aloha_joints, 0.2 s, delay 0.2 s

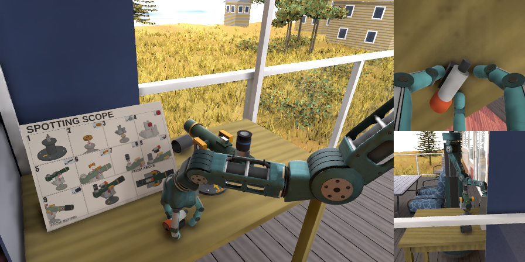R joints -43 24 66 -20 -54 -148, 467 314 20, 0 0 -100, -96 -29 0, 52, tips 0 -34 153, 30 17 153, -29 17 153. Torso joints 750. Base. Camera 9 572 589, 74 -49 -46, -53 -84 4
[-0.744, 0.422, 1.144, -0.352, -0.949, -2.580, 0.35, 0.000, -0.034, 0.153, 0.030, 0.017, 0.153, -0.029, 0.017, 0.153, 0.750, 0.000, 0.000, 0.000]

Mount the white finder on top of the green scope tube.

[-0.744, 0.422, 1.145, -0.352, -0.950, -2.580, 0.29, 0.000, -0.033, 0.153, 0.025, 0.014, 0.154, -0.023, 0.013, 0.154, 0.750, 0.000, 0.000, 0.000]
